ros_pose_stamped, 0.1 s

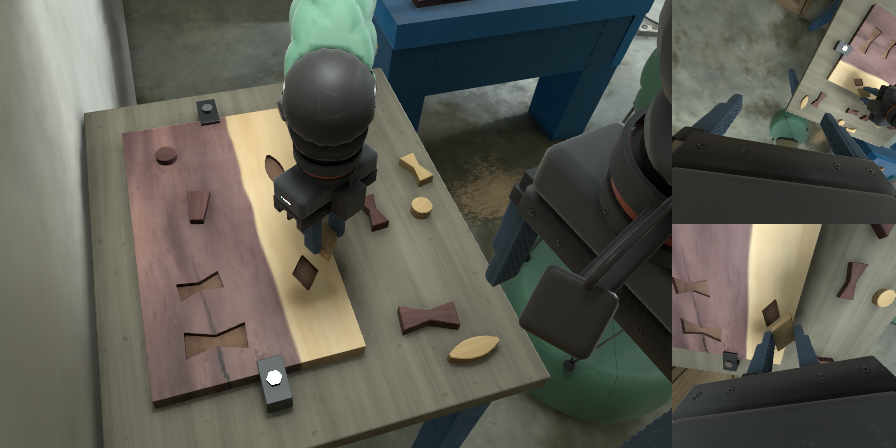R 837 -34 98, -1 0 -100, -96 -27 1, 28. L 840 267 355, 0 0 -100, 0 -100 0, 110. Camera 1041 330 653, -32 -53 -79, -89 46 5
right_pose: {position: {x: 0.8373, y: -0.0337, z: 0.0983}, orientation: {x: 0.797, y: -0.604, z: -0.006, w: 0.002}}
right_gripper: {position: 0.0280}
left_pose: {position: {x: 0.8398, y: 0.2666, z: 0.3548}, orientation: {x: -1.000, y: 0.000, z: 0.001, w: 0.001}}
left_gripper: {position: 0.1100}

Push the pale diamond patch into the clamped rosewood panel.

right_pose: {position: {x: 0.8590, y: -0.0371, z: 0.0947}, orientation: {x: 0.791, y: -0.612, z: -0.001, w: 0.000}}
right_gripper: {position: 0.0178}
left_pose: {position: {x: 0.8396, y: 0.2668, z: 0.3548}, orientation: {x: -1.000, y: 0.000, z: 0.000, w: 0.001}}
